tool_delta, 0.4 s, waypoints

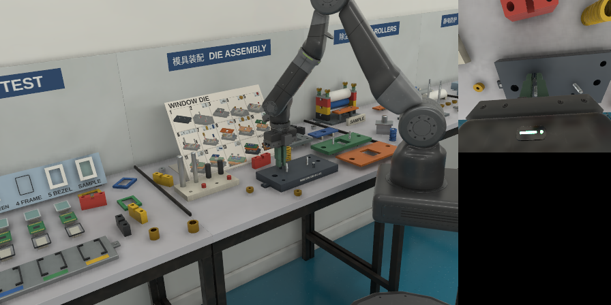R 144 549 1316, -1 100 0, 85 1 53, 9. Base. Camera 600, -2 35 94, 100 7 0

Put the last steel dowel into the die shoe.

R499501511500500500491 B500500500
